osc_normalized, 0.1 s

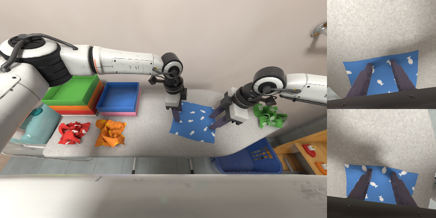R 385 -228 895, 6 20 -98, -97 25 -1, 50. L 426 -72 895, -5 -20 -98, 97 -25 0, 50. Base. Head 0 55. Camera 141 0 1344, 58 0 -82, 0 -100 0

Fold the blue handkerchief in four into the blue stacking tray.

[0.000, 0.001, 0.004, 0.000, 0.000, 0.000, 0.32, 0.000, 0.000, 0.003, 0.000, 0.000, 0.000, 0.37, 0.000, 0.000, 0.000, 0.000, 0.000]
